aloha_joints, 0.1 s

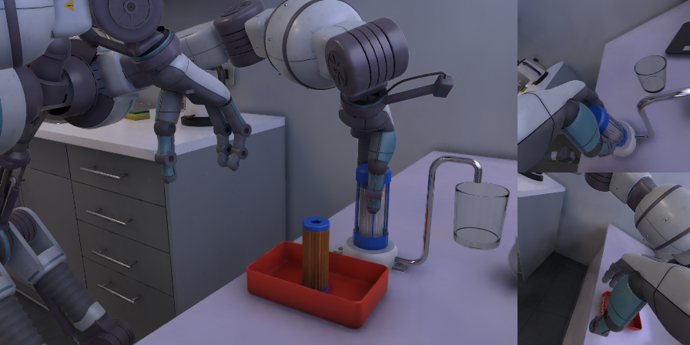R joints -19 113 60 121 118 -55 -16, 595 -214 192, -1 0 -100, 45 89 -1, 85, tips 21 5 154, 30 111 155, 6 111 155. L joints 134 -4 -110 53 96 -114 148, 839 -76 120, 1 -1 -100, 13 -99 1, 57, tips 22 -19 153, 30 -96 155, 6 -96 154. Torso joints 411. Camera 906 -807 367, -33 90 -28, 94 34 -2
[2.346, -0.078, -1.925, 0.919, 1.680, -1.990, 2.575, 0.48, 0.022, -0.019, 0.153, 0.030, -0.096, 0.155, 0.006, -0.096, 0.154, -0.334, 1.969, 1.055, 2.109, 2.055, -0.959, -0.287, 0.72, 0.021, 0.005, 0.154, 0.030, 0.111, 0.155, 0.006, 0.111, 0.155, 0.411]

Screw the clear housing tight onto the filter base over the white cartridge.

[2.342, -0.090, -1.932, 0.893, 1.690, -2.005, 2.580, 0.41, 0.022, -0.023, 0.153, 0.030, -0.091, 0.155, 0.006, -0.091, 0.154, -0.337, 1.970, 1.054, 2.108, 2.055, -0.957, -0.288, 0.72, 0.021, 0.005, 0.154, 0.030, 0.111, 0.155, 0.006, 0.111, 0.155, 0.412]
